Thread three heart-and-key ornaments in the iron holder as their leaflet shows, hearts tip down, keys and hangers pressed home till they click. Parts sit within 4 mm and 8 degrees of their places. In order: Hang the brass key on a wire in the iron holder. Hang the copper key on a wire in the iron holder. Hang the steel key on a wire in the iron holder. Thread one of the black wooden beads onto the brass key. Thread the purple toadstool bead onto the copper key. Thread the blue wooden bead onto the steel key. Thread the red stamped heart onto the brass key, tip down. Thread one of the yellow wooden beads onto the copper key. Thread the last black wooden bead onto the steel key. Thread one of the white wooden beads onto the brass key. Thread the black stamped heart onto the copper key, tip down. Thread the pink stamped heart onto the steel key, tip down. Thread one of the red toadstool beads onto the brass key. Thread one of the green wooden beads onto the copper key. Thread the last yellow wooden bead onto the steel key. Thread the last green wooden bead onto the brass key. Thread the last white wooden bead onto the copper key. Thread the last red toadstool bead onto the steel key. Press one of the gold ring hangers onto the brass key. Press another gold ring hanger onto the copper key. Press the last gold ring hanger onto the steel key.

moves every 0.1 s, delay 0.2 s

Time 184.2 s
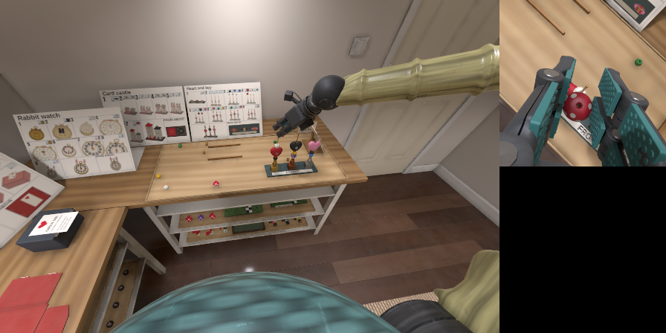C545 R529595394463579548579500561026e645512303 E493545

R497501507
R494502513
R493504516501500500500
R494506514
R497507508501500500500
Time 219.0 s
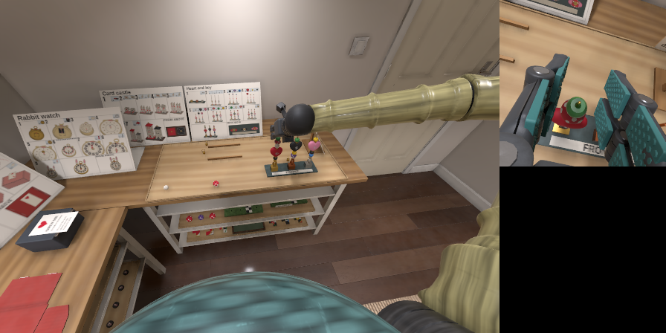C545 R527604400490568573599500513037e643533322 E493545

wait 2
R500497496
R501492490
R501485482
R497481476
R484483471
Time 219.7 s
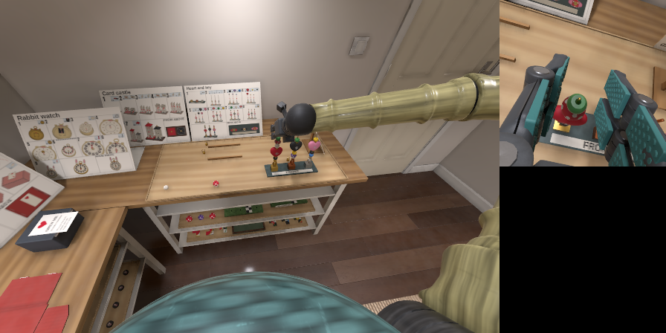C545 R527602398490568573599500513037e643533321 E493545

R470489470499499500500
R457497473e467480523
R449504476500499500500e455480532
R445510480500499500500e446482536
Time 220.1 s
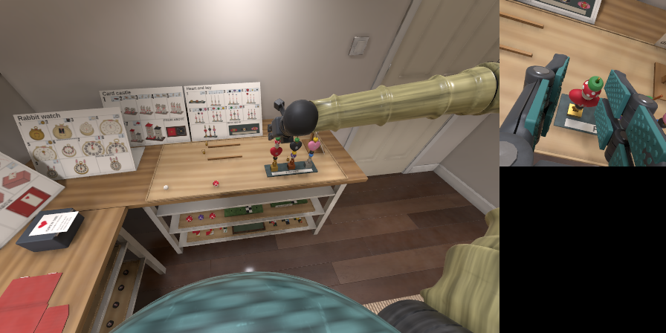C545 R521595387490568573599500514037e641527320 E493545

R444513483500498500500
R444516486
R444517489500498500500
R444519492500498500500
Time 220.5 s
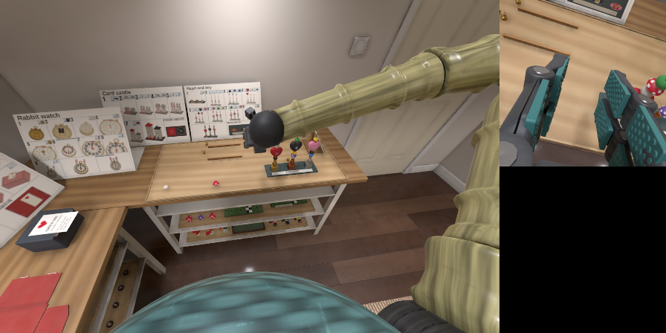C545 R498598377489568573599499516037e618520336 E493545

R445520493500498501500
R445521494500498501500
R446522495500497500500
R446522496500497500500
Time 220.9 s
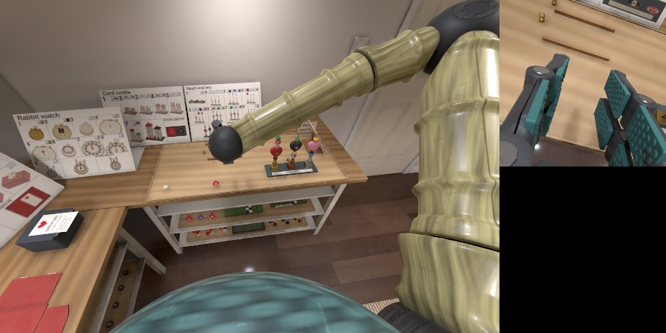C545 R474606374487568572598500518037e590519349 E493545

R446522497500497501500
R447523498501497501500
R447524498501497500500
R447524499500497500500
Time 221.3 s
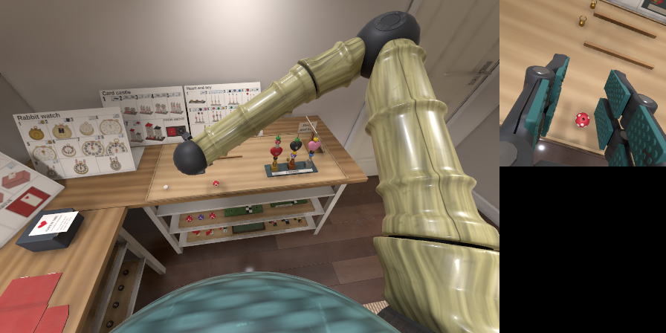C545 R450615372485568572598499521037e564524358 E493545

R447524499500497501500
R448525500501497501500
R449525500501497501500
R454523500500497501500
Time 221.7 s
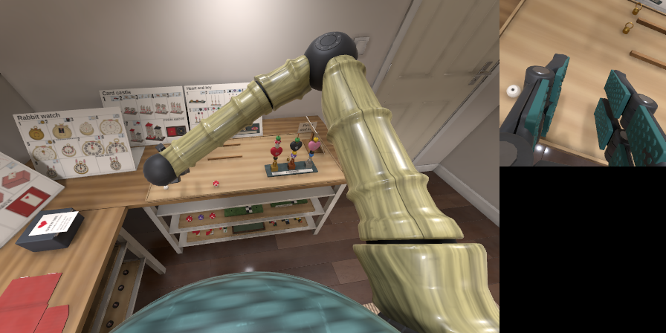C545 R427626372482568571597499525037e540533361 E493545

R462520501500497500500
R474515501500497500500
R485510501500497501500
R495505502
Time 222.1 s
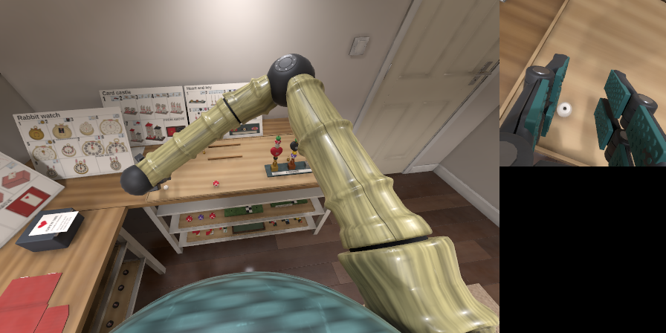C545 R406636371480568571596499528037e521542361 E493545

hold
hold
R500501500
hold
